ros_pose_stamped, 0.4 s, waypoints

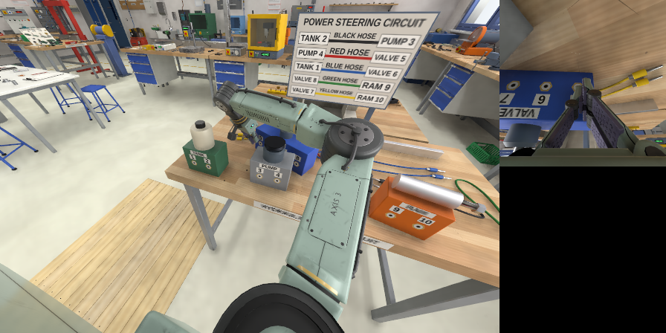R 808 237 76, 48 -20 -85, 38 92 0, 0. Base. Head 22 42. Camera 233 31 472, 69 27 -67, 37 -93 0
pose: {position: {x: 0.8080, y: 0.2365, z: 0.0764}, orientation: {x: 0.186, y: 0.944, z: -0.055, w: 0.267}}
gripper: {position: 0.0000}
base: {forward: 0.0000, left: 0.0000, turn_left: 0.000}
head: {pan: 0.380, tilt: 0.740}

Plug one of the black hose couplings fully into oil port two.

pose: {position: {x: 0.7777, y: 0.2417, z: 0.1163}, orientation: {x: 0.188, y: 0.943, z: -0.056, w: 0.269}}
base: {forward: -0.0002, left: 0.0004, turn_left: 0.001}
